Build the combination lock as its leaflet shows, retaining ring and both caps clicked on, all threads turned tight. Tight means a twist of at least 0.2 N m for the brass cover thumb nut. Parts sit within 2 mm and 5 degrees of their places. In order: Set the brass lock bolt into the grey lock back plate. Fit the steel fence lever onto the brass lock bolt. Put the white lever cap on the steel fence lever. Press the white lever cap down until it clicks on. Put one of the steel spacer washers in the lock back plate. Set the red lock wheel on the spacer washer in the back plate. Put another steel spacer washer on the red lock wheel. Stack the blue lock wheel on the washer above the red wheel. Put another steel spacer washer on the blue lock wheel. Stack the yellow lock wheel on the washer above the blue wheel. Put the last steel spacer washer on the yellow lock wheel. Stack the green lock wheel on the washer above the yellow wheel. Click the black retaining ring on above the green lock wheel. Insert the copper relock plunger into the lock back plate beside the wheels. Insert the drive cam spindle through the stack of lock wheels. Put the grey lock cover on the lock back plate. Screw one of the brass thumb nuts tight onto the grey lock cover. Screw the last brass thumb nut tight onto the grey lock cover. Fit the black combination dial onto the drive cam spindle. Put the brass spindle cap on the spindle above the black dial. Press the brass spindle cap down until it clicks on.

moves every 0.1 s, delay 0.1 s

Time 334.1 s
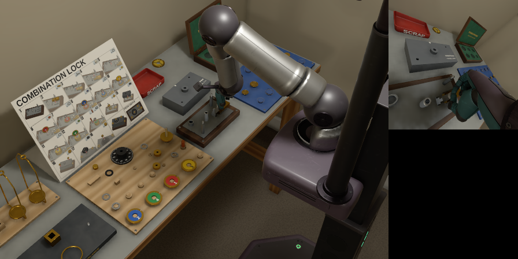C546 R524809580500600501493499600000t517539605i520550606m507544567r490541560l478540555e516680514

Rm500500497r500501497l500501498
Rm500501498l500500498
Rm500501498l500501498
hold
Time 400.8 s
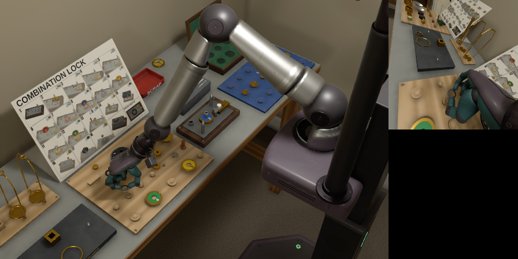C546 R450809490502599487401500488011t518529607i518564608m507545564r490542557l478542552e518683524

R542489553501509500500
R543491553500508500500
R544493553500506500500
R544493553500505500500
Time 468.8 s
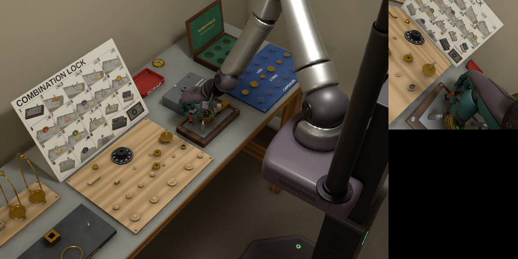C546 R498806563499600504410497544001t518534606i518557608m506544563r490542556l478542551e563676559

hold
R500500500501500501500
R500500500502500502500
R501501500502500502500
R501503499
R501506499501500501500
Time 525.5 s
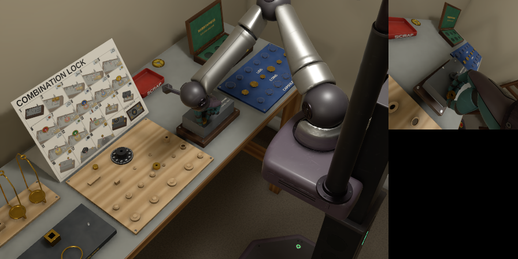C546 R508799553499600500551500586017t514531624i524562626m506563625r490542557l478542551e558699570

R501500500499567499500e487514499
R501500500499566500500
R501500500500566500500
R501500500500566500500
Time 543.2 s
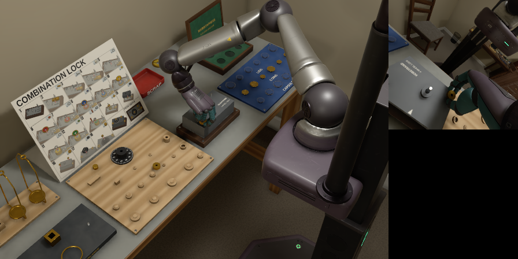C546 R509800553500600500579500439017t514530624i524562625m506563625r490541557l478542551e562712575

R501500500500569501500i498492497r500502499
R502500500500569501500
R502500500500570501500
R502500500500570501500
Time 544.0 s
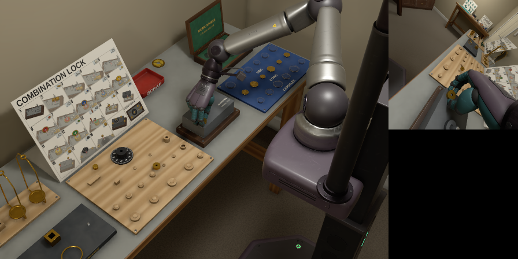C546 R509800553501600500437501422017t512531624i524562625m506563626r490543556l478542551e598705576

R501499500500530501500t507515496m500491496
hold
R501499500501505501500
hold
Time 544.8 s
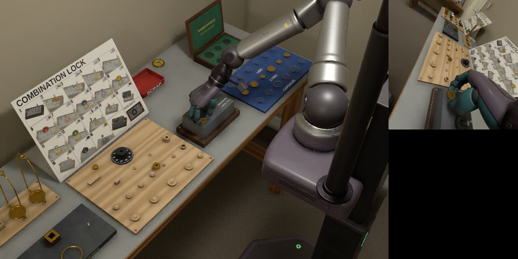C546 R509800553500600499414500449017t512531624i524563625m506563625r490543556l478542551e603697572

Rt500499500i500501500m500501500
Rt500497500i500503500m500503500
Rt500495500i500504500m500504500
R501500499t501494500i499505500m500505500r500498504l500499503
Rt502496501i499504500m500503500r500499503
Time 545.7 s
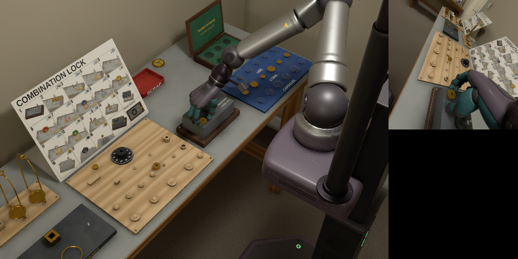C546 R509800553500600500414500448030t514524624i524569625m506570626r490541562l478540556e603696572

R500499500500460500500r500500502
R500499499500450500500
R500499499500448500500r500499501l501500501
R500499499500452500500r500499501
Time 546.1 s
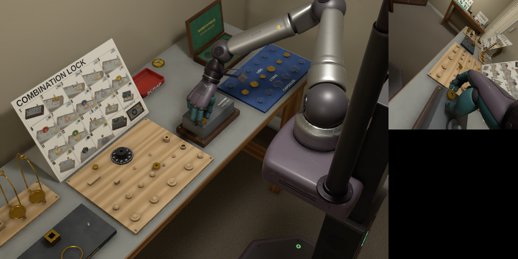C546 R509800553500600500445500416030t515524624i523569625m506570626r490541565l478540558e601707576

R501499499500466500500r500499501
R501499499500481500500l500499501
R501500499
hold
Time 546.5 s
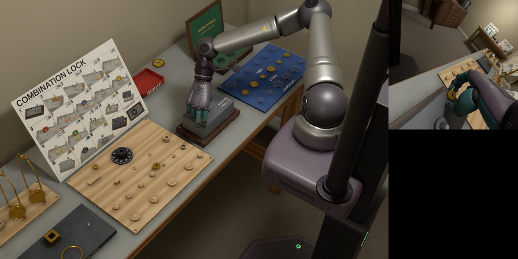C546 R509799553499600500480500402030t515524624i523569625m506570626r490540566l479539560e592712578

hold
hold
Rt500509500i500491500m500494499
R500499499t500510500i500490500
Rt500505500i500495500m500494500
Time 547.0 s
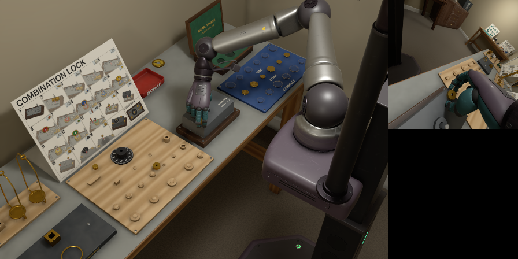C546 R509800553500600500481500402026t515526624i524567625m506568626r490540566l478539560e591713578

Rt500502499i500497499m500499500
Rt501514495i499492497m500494497r500500499l500501498
Rt502525491i498487495m499490495r500500497l501500497
Rt503529488i497484494m499487494l501501497
R500499499t502522492i497487496m499490496r500500497l501501497
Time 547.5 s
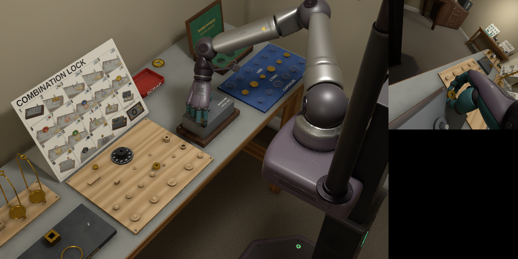C546 R509800553500600500481500402017t515531624i524563625m506564625r490540564l479539558e591713578

Rt502519494i498489497m500492497r500500497
Rt502520493i498488496m500491497r500500497l500500498
R500499499500501500500t502523491i498486495m500490496r500500497l500500498
R500499499500505500500t502521493i498488496m500491497l500500498
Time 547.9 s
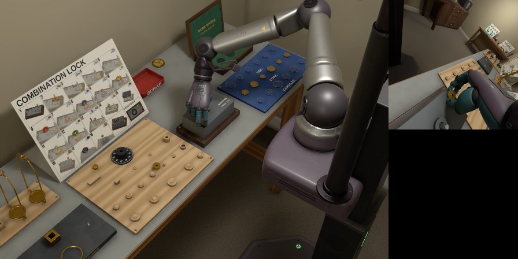C546 R509800553500600500481500402017t515532624i524563626m506564625r490540561l479540555e591713578

R500499499500509500500t502524491i497487496m500490496r500501497l500501498
R500499499500511500500t502523491l500501498
R500499499500512500500t502521492i497488496m500491496
R500499499500512500500t503523491i497487495m499489495r500501499l500501499
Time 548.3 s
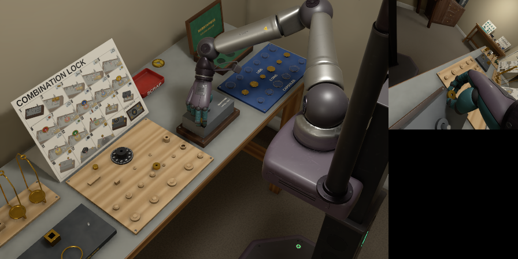C546 R509800553500600500473500404016t514532624i524562626m506564625r490541557l478541552e593712578

R500499499500512500500t505526490i497486495m499488495
R499499500500512500500t506528489i497485495r499502499
R499499500500512500500m500487495
R499499500501513501500
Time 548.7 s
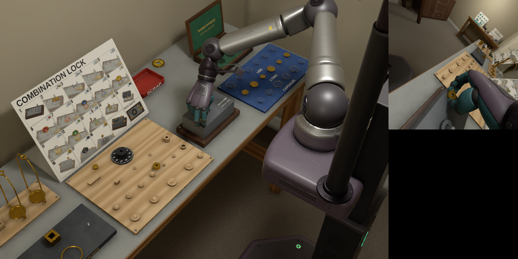C546 R509800553500600500461500408016t512532624i524562625m506564625r490542556l478542551e596711577

R499499500501513501500
R499499500501513501500t509527489i498486494
R499499500500513500500
R499499500500513500500t510526490i497488495m498487494
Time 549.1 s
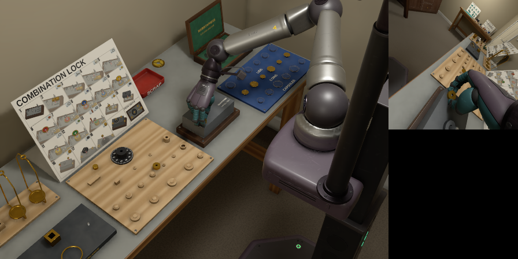C546 R509800553500600500448500414016t511532624i524561625m507564625r490543556l478542551e599709577

R499499500500513500500
R499499500500513500500t511526490
R499499500500513500500t512527489i497486495
R500499500500513501500
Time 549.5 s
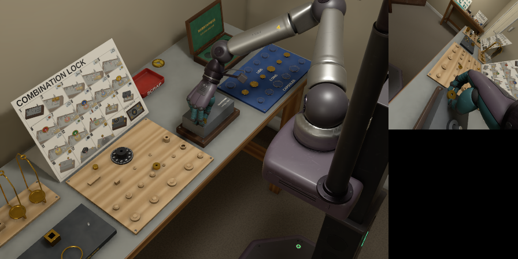C546 R509800553500600500437500423016t511532624i524562625m506563625r490543556l478542551e601706576

R500499500501513501500t513528489i497485495
R500499499501513501500
R500499499501513500500
R500499499500513500500t514527489
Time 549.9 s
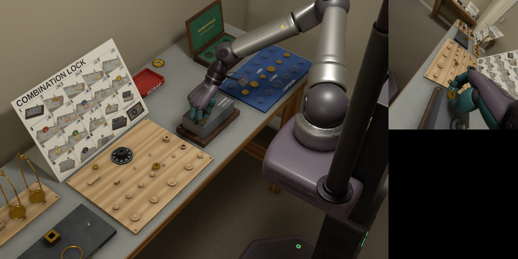C546 R509800553500600500427500432015t511532624i525561625m506563625r490543556l478542551e603703575

R500499500500513500500t514526489m500489495
R500499499500513500500t515525490
R500499499500511500500
R500499499500508500500
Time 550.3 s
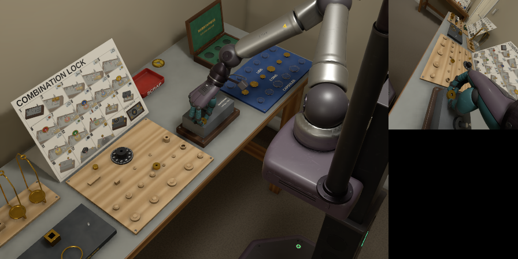C546 R509800553500600500418500443015t511532624i525561625m506564625r490543556l478542551e603699573

Rt514525490i496486494
Rt504523491i496488495
Rt495518493i497488495m499487495
Rt491510496i498491497m500490496
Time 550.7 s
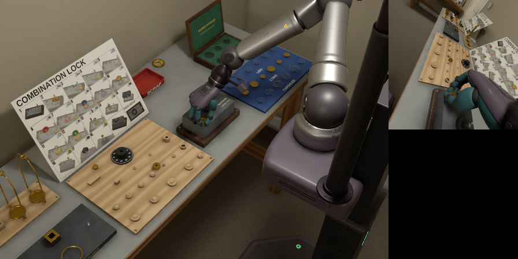C546 R509800552500600499414500448000t528546619i523557624m506562624r490543556l478542551e602697573

Rt493505498i499492497
Rt494500500i499496498m500495497r500500501l501499501
R501499503t492486504i500506500m500503500r500499504l501498503
R501499502t490474506i501514501m500510501r500498508l501497506
R501499502t489470507i501515502m500511502r500499505l501498506
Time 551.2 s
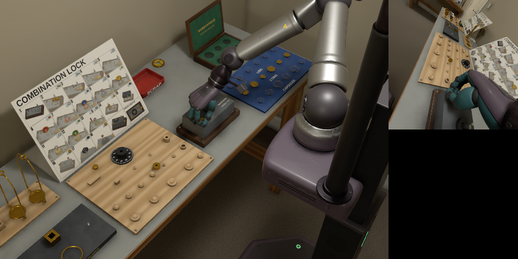C546 R509800551500600499414500449000t528549618i523558624m506562623r490542558l479541552e602697573

Rt488468506l500499504
Rt486471504r500500502
Rt493492501l500500502
Rt498504500r500500502
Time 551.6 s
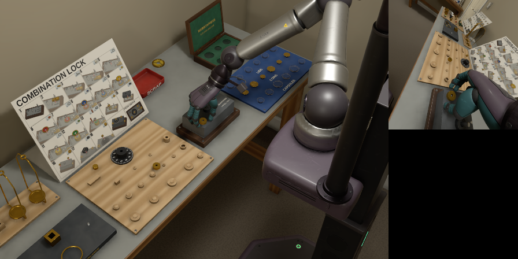C546 R509800553500600500414500449041t516516624i524572626m506572625r490541563l479539558e602697573

R501499498t501508500
Rr500499501
Rt501503500
hold
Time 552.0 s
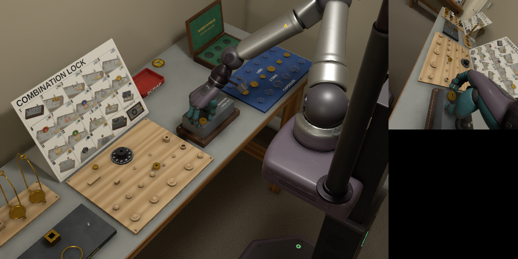C546 R509800552500600500414500449037t514520624i524572626m506572625r490541565l479539560e602697573

R500499498
hold
hold
hold
hold
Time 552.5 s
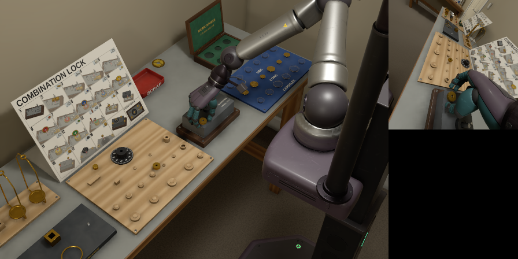C546 R509800552500600500414500449036t515521624i524572626m506572625r490540566l479539560e602696572

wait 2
Rt501503499i499498499m500498499
Rt501511498i499494499m500495499r500500498l500501498
Rt501504500i500498500m500498500r500501500l500500499
Rt501511498i500494499m500495499r500501498l500500498
R500500499500492500500t502518495i499491498m500492497r500500497l501500497
R500500500501480500500t499496501i500502501m500501501r500500501l501500501
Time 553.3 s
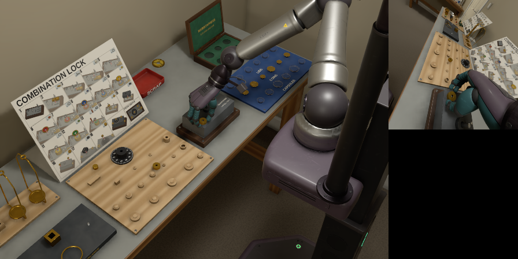C546 R509800552500600500414500449026t516528624i523568625m506568625r490541565l478539558e602696572

R499499500500465501500t499493501
R499499500500452500500t498492501m500505502r500500502l500500502
R500499501500447500500t499497500m500502500r500500501l500500501
R500499501500449500500t500501500
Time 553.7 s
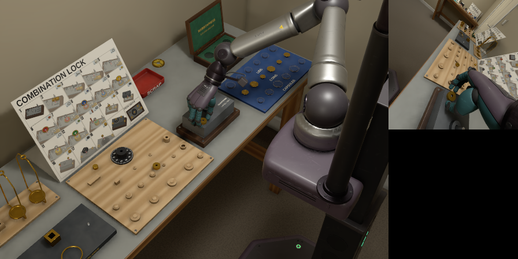C546 R509800552500600500435500424031t515523624i523569626m506569626r490541565l479539559e601706576

R500499501500461500500
R501499500500477500500m500499500
hold
R501499499
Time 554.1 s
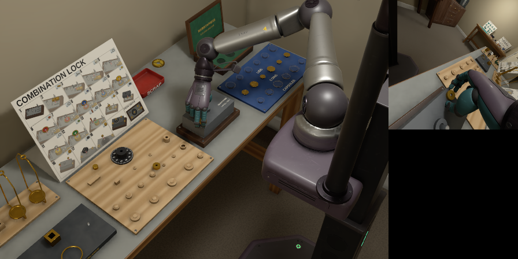C546 R508800553499600500478500402030t515524624i523569626m506570625r490541566l479539560e592713578

hold
hold
Rt500510500i500494500m500495500
R501499500
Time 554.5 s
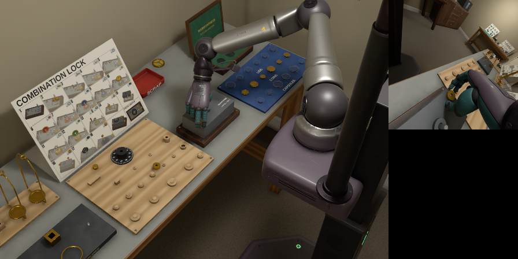C546 R509800553500600500480500402029t515525624i523569626m506569625r490541566l479539560e591713578

Rt500505500i500493500m500495500
Rt500498499i500494499m500495500
Rt501507498i500495499m500498499
Rt502520494i499491497m500494497r500500498l500501498
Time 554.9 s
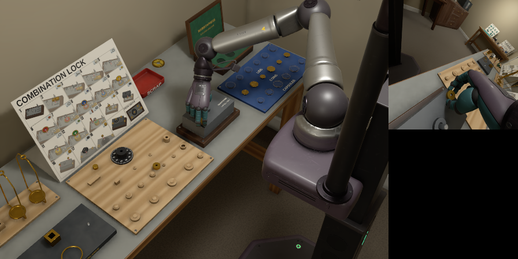C546 R509799553500600500480500402020t515528625i524563626m506563626r490541566l479539560e591713578

Rt503530489i498487495m500489495r500500497l501500497
Rt503531487i497485494m500487494r500500497l501500497
Ri497484494r500500497l501500497
Rt504529488r500500497
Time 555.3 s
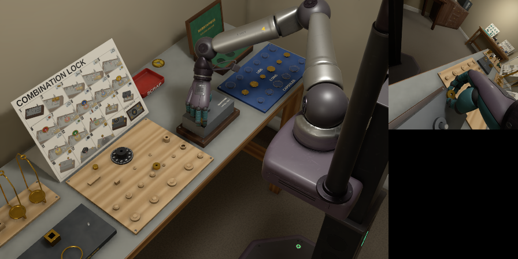C546 R509800553500600500480500402016t515532624i524563626m506563625r490540563l479539557e591713578

Rr500500497l500500498
Rr500500497l500500498
R501499498500501500500t503528489i497485495m499488495l500501498
R501499499500505500500t503527489r500501497l500501498
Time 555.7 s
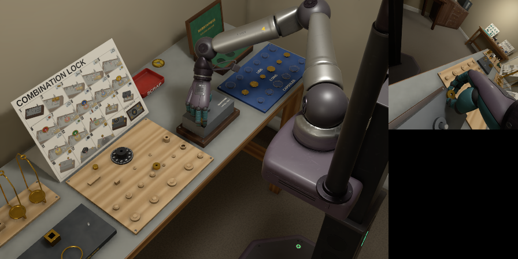C546 R509800553500600500480500402016t515532624i524563626m506563625r490540559l479539554e591713578

R501499499500509500500t503527490i497486495m499489495
R501499499500511500500t504526490l500501499
R501499499500512500500r500501499l500501499
R500499499500512500500l500501499
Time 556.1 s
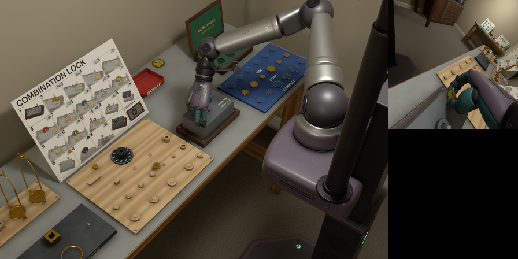C546 R509800553500600500471500404016t513532624i524563626m506563625r490541557l478541552e593712578

R500499499500512500500
R500499499500512500500t507525490r499501499
R500499499500512500500
R500499499500513500500
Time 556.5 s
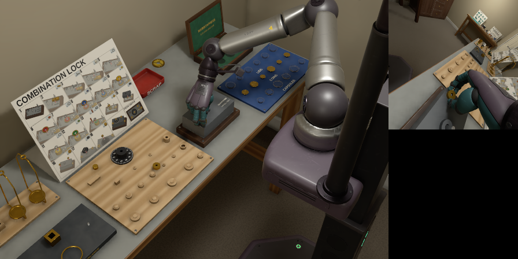C546 R509800553500600500458500409016t511532624i524562625m506563625r490542556l478542551e596711577

R500499499500513500500t510526490r500501500
R500499499500513501500
R499499499500512501500
R499499499500513500500
